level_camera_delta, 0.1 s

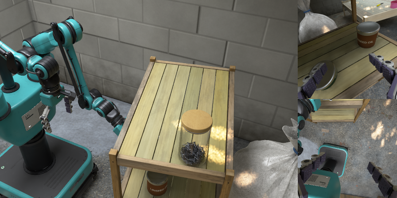R -357 837 903, 0 100 0, -44 0 -90, 116. L -19 1048 950, 70 55 -45, -54 0 -84, 116. Camera 1123, 0 62 78, 100 0 0

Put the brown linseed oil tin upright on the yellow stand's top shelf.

R500500500500500500500 L492488431490518488500
